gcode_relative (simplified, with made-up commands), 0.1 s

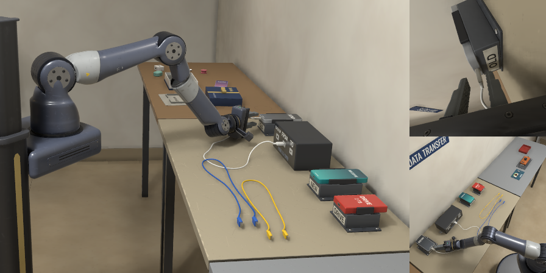R 752 -323 55, 99 -14 -8, -7 8 -99, 28. Base. Camera -1223 -1277 696, 82 48 -31, 52 -85 5

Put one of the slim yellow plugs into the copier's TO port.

G91 G1 X-7.5 Y2.8 Z18.5 A-0.4 B0.2 C0.2 S30.1
